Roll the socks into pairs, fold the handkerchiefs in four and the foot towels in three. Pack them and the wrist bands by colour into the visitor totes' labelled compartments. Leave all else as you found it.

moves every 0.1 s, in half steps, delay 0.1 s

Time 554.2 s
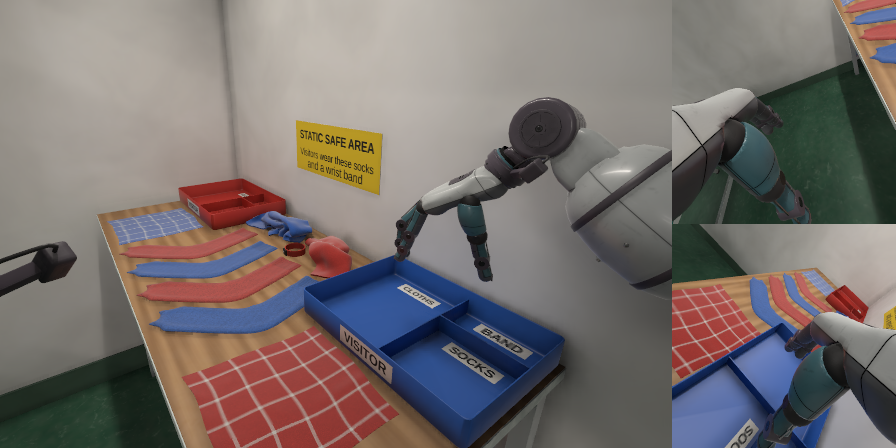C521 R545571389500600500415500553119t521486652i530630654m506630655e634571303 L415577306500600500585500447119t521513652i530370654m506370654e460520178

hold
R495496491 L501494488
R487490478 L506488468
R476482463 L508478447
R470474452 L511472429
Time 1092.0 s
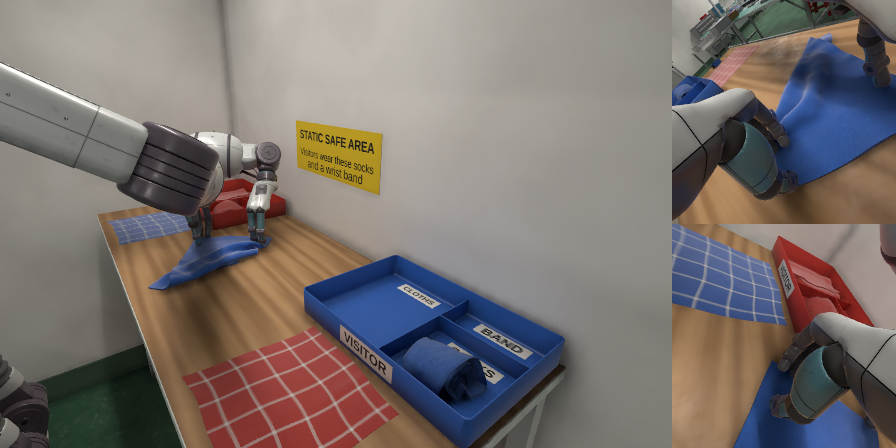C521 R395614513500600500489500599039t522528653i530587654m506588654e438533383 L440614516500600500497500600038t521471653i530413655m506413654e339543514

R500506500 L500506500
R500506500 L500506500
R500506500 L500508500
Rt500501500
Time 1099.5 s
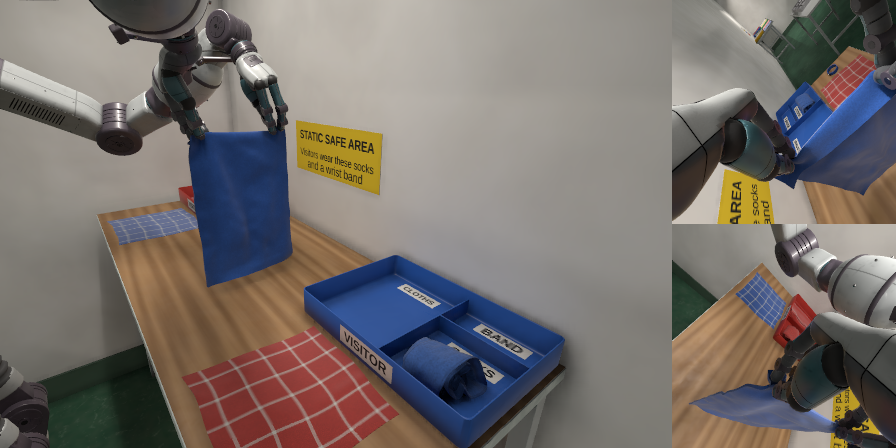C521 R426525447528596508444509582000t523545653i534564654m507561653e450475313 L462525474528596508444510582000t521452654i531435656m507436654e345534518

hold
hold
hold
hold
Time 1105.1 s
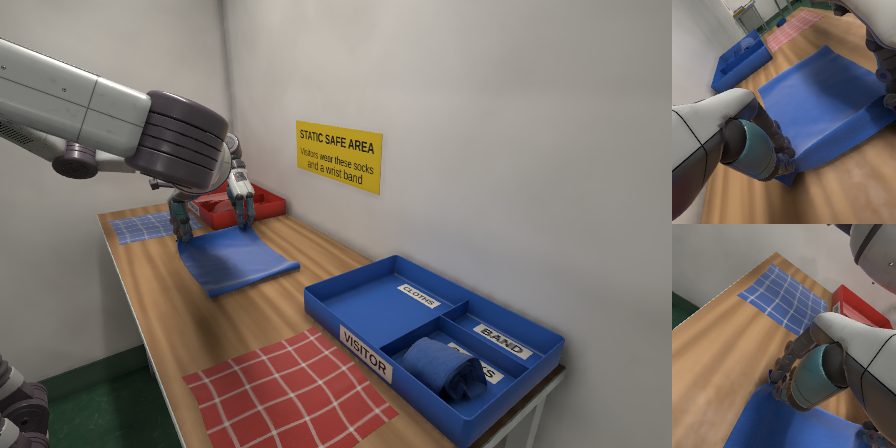C521 R389606499502600497441504581000t523546653i534564654m507560654e445522379 L425606526502600497441504581000t521452654i531435656m507436654e304554525

R502496496504500502500m500491495 L504496497502500502500
R505492493505500505500 L507490493505500505500
R508488487507500505500 L510484487507500505500
R510486483507502507500i494482492 L512484485507498505500
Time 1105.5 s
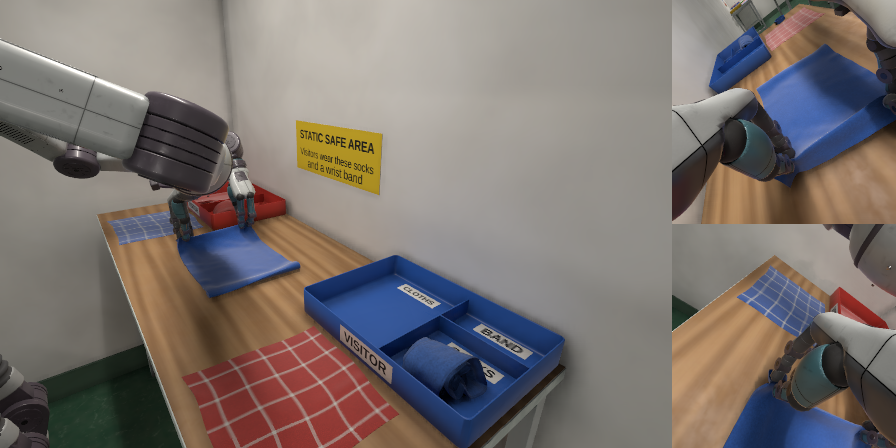C521 R390605498500600500441500581000t523546653i534564654m505560653e445522376 L426605524500600500441500581000t521452654i531435656m507436654e305553526

R515486480507502507500 L514486482507500507500
R517490476507500507500i497480492 L517488478507500507500
R519490474507500505500t505532487i503479491 L521490474507500505500
R522492470507500505500m502491496 L521492472507500505500
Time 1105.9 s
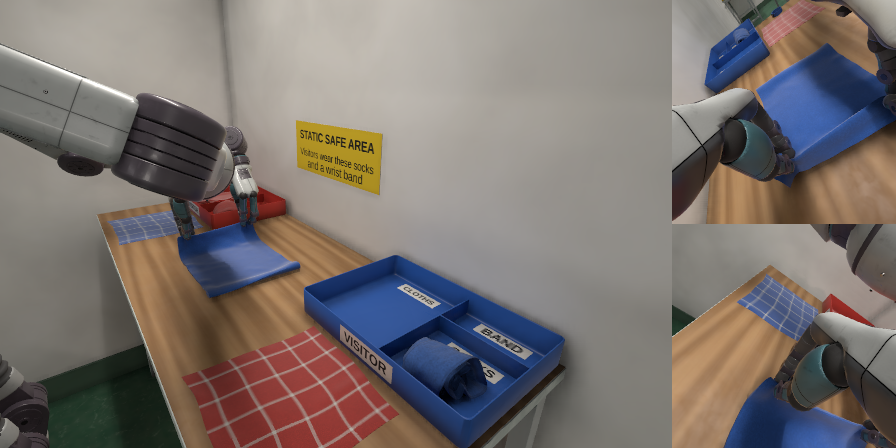C521 R393602493496600506442493581000t522546653i528565655m505560653e447523367 L429602520496600505441493580000t521452654i531435656m507436654e310552525

R521494472507500507500 L522492470507500505500
R520496470507500507500 L521492472507500505500
R520500470505500505500t504533486i503479491 L521498472507500505500
R521504472505500505500 L521502472507500505500
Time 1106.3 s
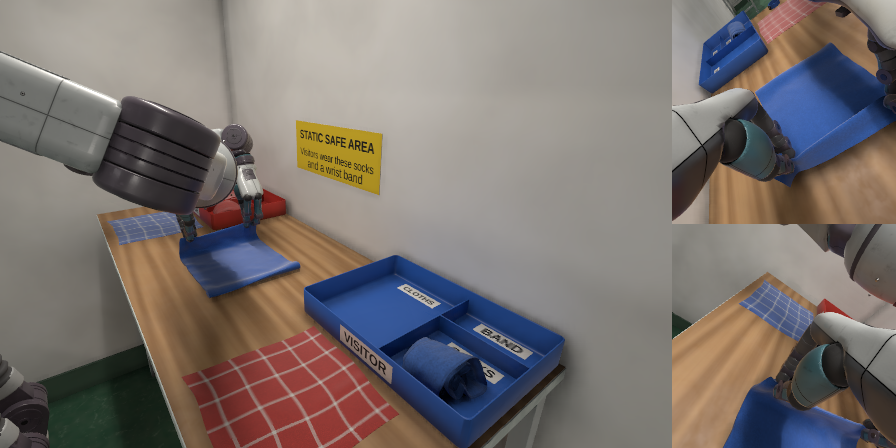C521 R397601487492599511442486580000t522546654i528565655m506560654e447523357 L433601514492599511441486580000t521452654i531435656m507436654e315551523

R521508472507500507500e499504458 L521506472507500505500
R520510470507500507500 L521508472507500505500
R522508470507500505500 L524506471507500505500
R521508472505500505500 L521506472507500505500
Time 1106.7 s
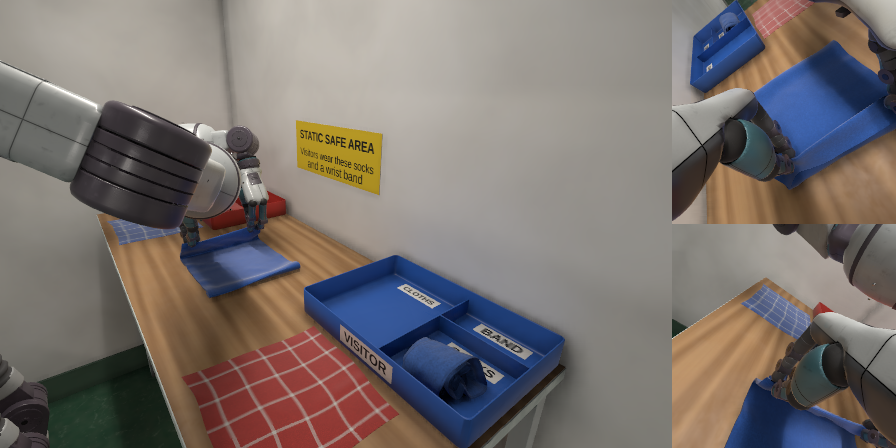C521 R401602482488598517442480579000t524546654i533564655m507560654e446525348 L438602509488598516442480579000t521452654i531435656m507436654e321551521

R520514472505500505500 L520512472507500505500
R517516474507502505500 L519516476507500505500
R517520474507500507500 L519518476507502505500
R517520478507500507500 L517518476507502505500
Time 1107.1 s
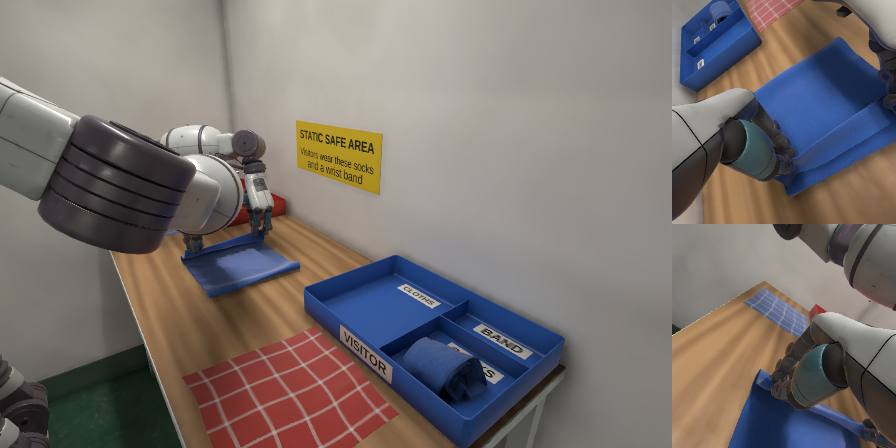C521 R405605477484596521443473578000t524546654i533564655m507559654e444529339 L441605503484597521443474578000t521452654i531435656m507436654e327550517

R512522481505500505500 L514520482507500505500
R508522487506500503500 L512520487506500503500
R505518491 L507518493
R503514494 L502514496502500500500
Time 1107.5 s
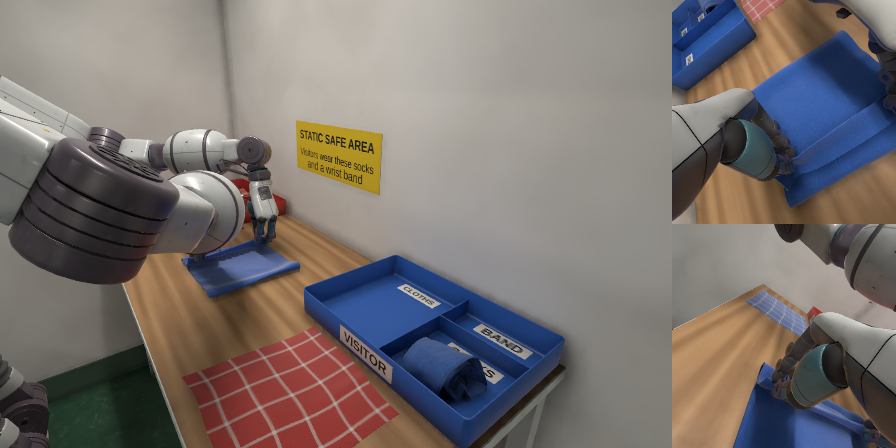C521 R407610474482595525444469577000t524546654i533564655m507560654e441533335 L444609500482595524444469577000t521452654i531435656m507436654e331551514

R500508498 L502508498
hold
hold
hold
Rt501528488i496484492m500494496 Lt504469487i498519491m500506496
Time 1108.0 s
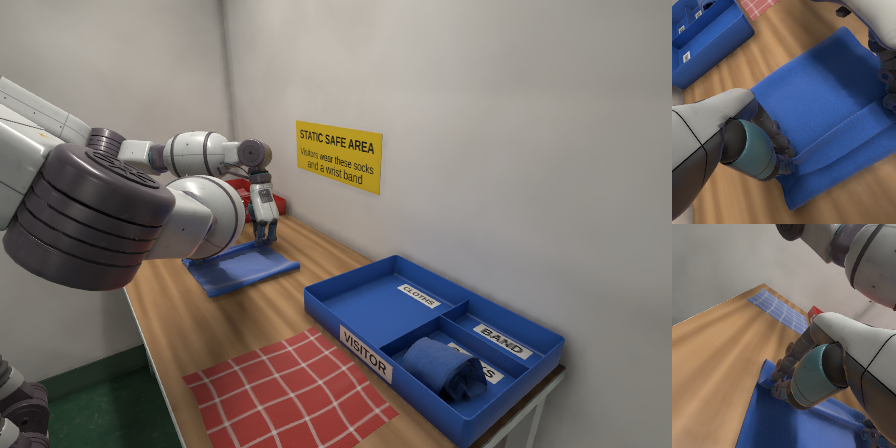C521 R407611473482595525444469577000t524546654i533564655m507560654e441534335 L444610500481595525444469577000t521452654i531435656m507436654e331551514

R498500502496500498500t499508496i497502498m499510500 L498498502496500498500t502491495i499500498m499492499
R496498503494500497500t498484499i499522500m499528501e512482514 L498498504495500495500t501519500i500480500m499479501
R495496505495500495500t498474500i500526500m500534502 L497498506495500495500t502524500i500475500m500474501
R497498506493500495500t499472501i500526500m501526500 L497498506493500495500t501529500i500478499m500480500
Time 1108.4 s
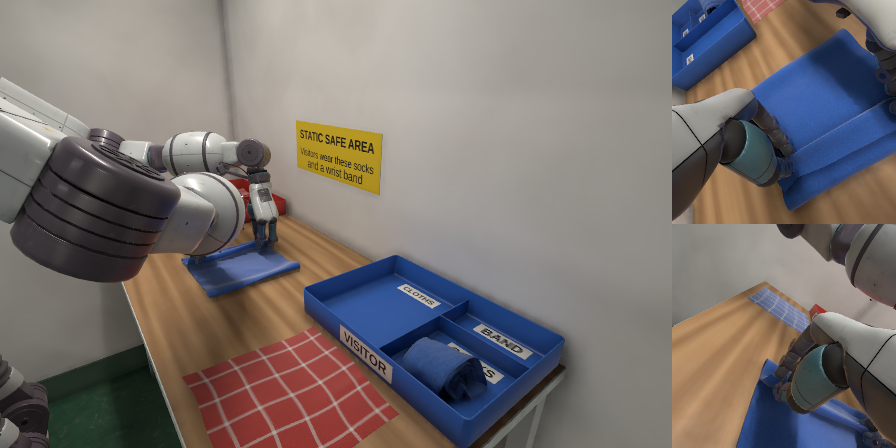C521 R407611474484596522443472578029t522535653i530583655m505584655e442531337 L444610501484596522443472578027t522465654i530418655m506417655e330552514

R497498506493500495500t499486500i500512499m500511499 L498498504493500495500t500515499i500487499m500488500
R497496506493500495500t500496500i500503500m500502499 L496500503493500495500t500505499m500495500
R495498505493500495500m500499500 L495500505493500495500i500498500
R497498506493500495500 L495500505493500495500
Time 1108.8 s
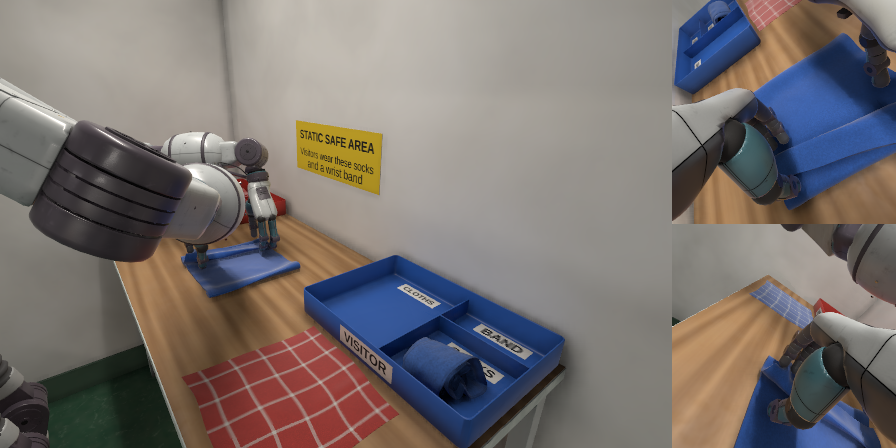C521 R407610474487598517443479579054t521521653i530595655m506595654e444528340 L443610501487598517442479579053t522479653i530406654m506405654e327553515

R498498504493500495500t500501500 L498498504493500495500
R498498504493500495500 L498498504493500495500
R498496504493500493500 L498498504493500493500
R496498503493500495500 L495500505493500493500
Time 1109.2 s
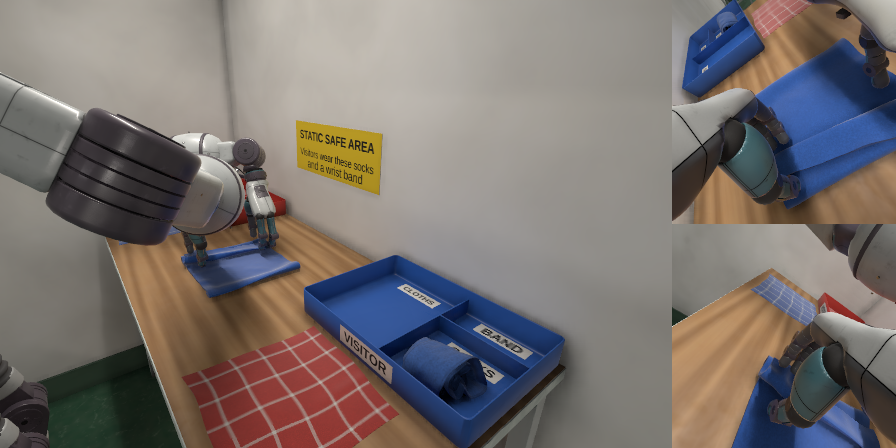C521 R406610475491599512442485580053t521521653i530595655m506594654e446525344 L443609502491599512442485580053t522478653i530406654m506405654e324554515

R495498505495500495500 L495500505495500495500
R495498505495500495500 L498500504495500495500
R498498504495500495500 L498498504495500495500
R498500502494500497500 L498500504494500497500
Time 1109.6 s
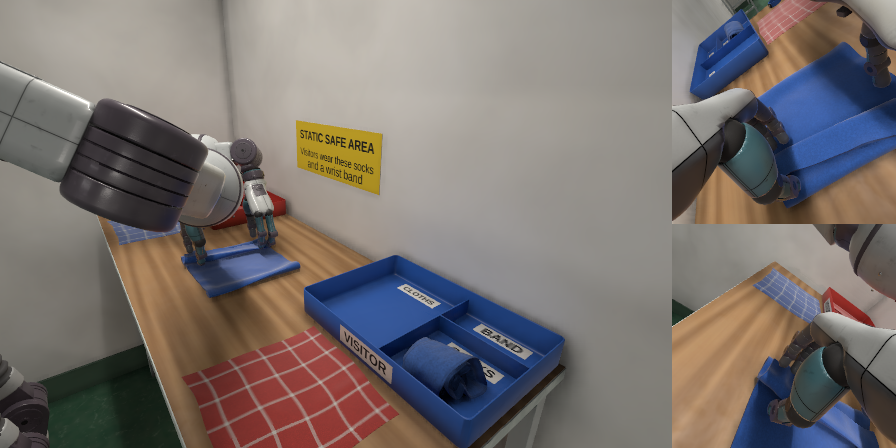C521 R406610476494600508442491581053t521522653i530595655m506594654e447523347 L442610503495600507441491580053t522478653i530406654m506405654e322555516

R498498502496500498500
hold
R500500500
hold
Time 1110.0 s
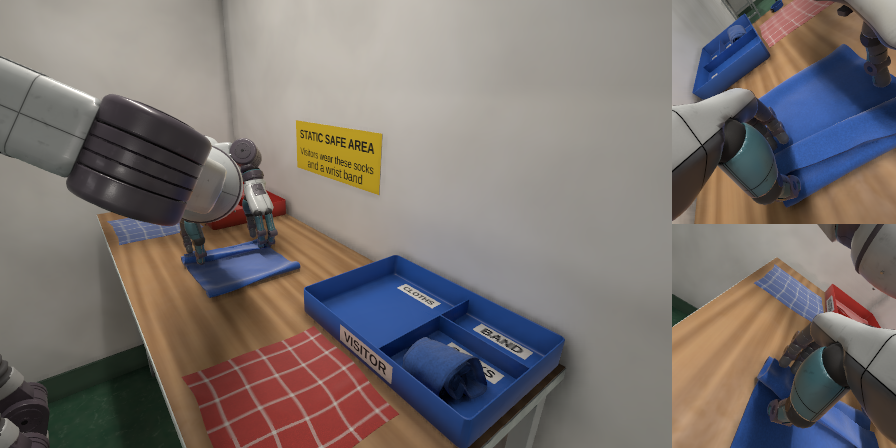C521 R405610476496600506442493581053t521522653i530595655m506594654e447523348 L442609503495600506441492581053t522478653i530406654m506405654e322555516

hold
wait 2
R497500506498500498500 L498502500498500498500
R495500509496498498500e503490523 L498502502497500496500
R492500515495498495500 L498504504493500495500
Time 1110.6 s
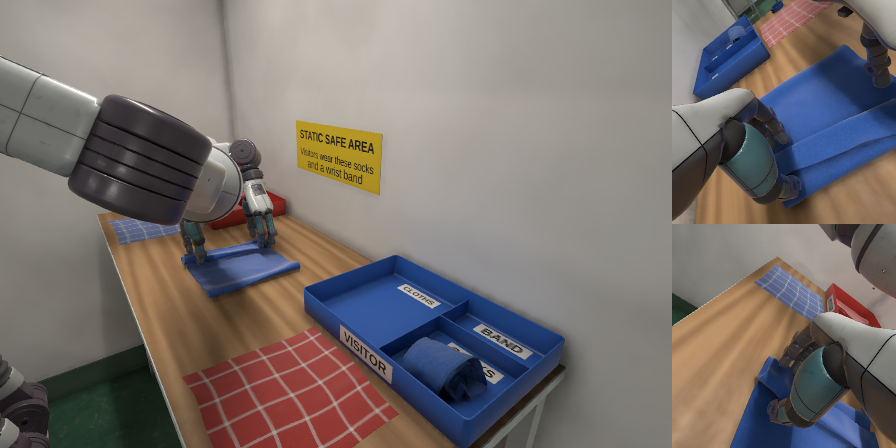C521 R405610477496600505441494581053t521522653i530595655m506594654e448522350 L442610503497600505441494581053t522478653i530406654m506405654e321556516

R494500515493500493500 L498504504493500495500
R495504511491500493500 L498510500493500495500
R497504506491500493500 L500508498493500493500
R502506498491500495500 L504504497491500493500
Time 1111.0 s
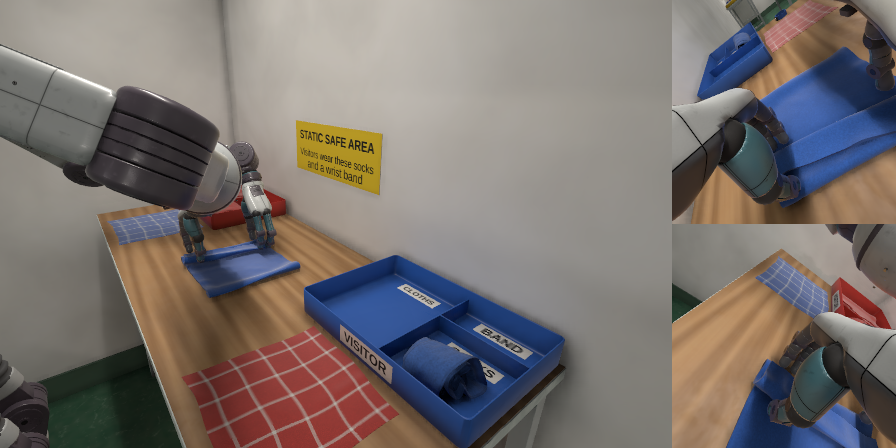C521 R404610479501600499441502581053t521522653i530595655m506594654e448520357 L442611503501600499441501581053t522478653i530406654m506405654e319558515

R505508493493500495500 L505506493491500493500
R510506487495500495500 L508506487493500495500
R514502482 L512504481e504502497
R519500478 L517500480
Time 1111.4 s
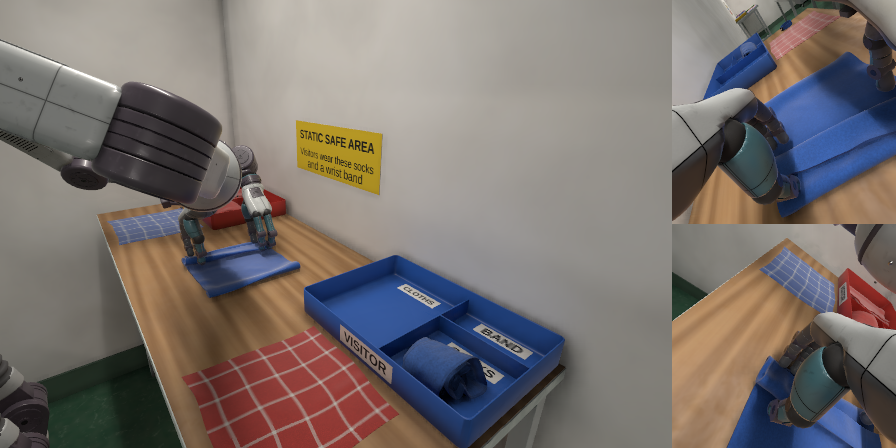C521 R406611476504600495441507581053t521522653i530595655m506594654e449519357 L444612500504600494441507581053t522478653i530406654m506405654e319559513

R519500474 L517500478
R519500474 L517500476
R517500476 L519500476500500498500
R517502476 L519500474
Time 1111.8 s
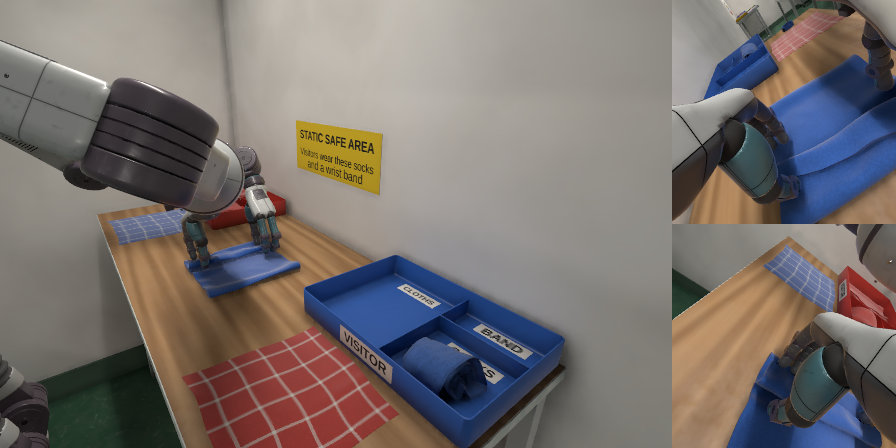C521 R410611471504600495441506581053t521522653i530595655m506594654e449519351 L447612495504600494441507581053t522478653i530406654m506405654e322559511

R519502476498500500500 L517500476
R519500476e502488480 L517500476
R519500476e503486478 L517500476
R519500474 L519498474
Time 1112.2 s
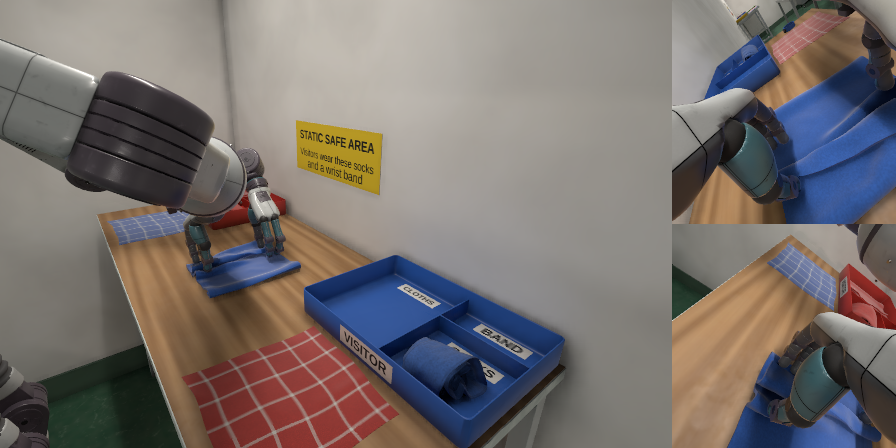C521 R414611466504600494441507581053t521522653i530595655m506594654e450517346 L451612490505600494441507581053t522478653i530406654m506405654e326559509

R517502474 L517500476
R519500476 L517498476
R519496478 L517496478
R517494480 L517494480
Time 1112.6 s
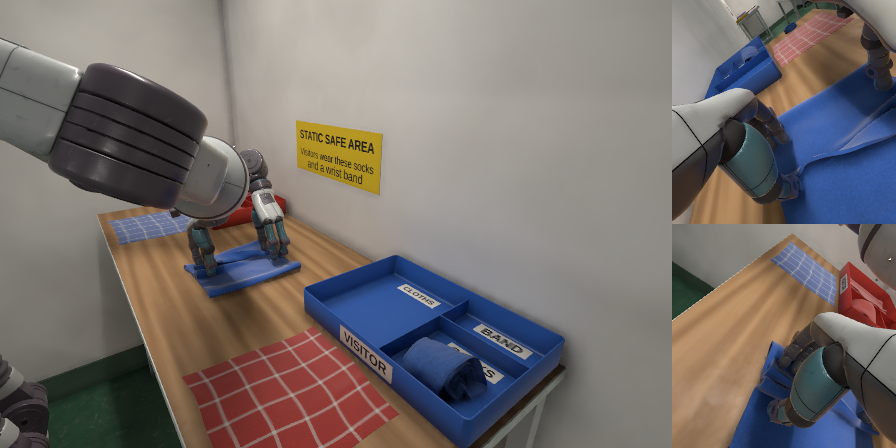C521 R417611461504600494441507581053t521522653i530595655m506594654e449516341 L455611485505600494441507581053t522478653i530406654m506405654e329559506

R514496482 L514496484
R510498485 L510496485
R507498489 L507496489
L505498495
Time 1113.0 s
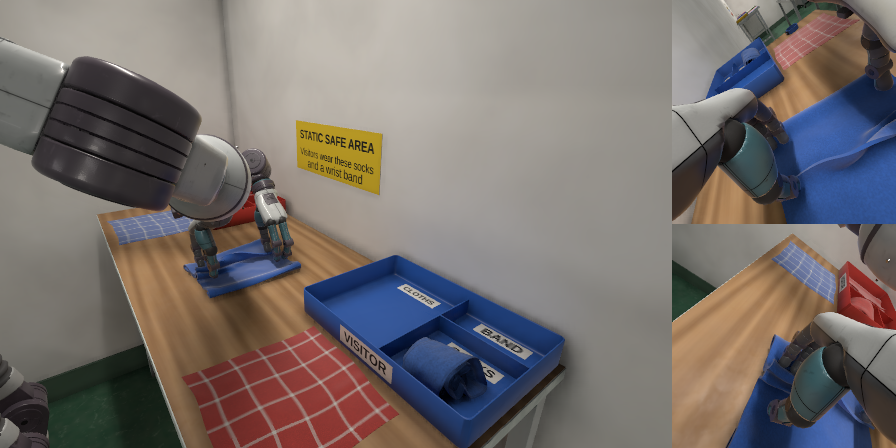C521 R420611458504600494441507581053t521522653i530595655m506594654e449515337 L457611482504600494441507581053t522478653i530406654m506405654e331559505

hold
hold
hold
R498500502 L496500503t500498500i500501500m500502500
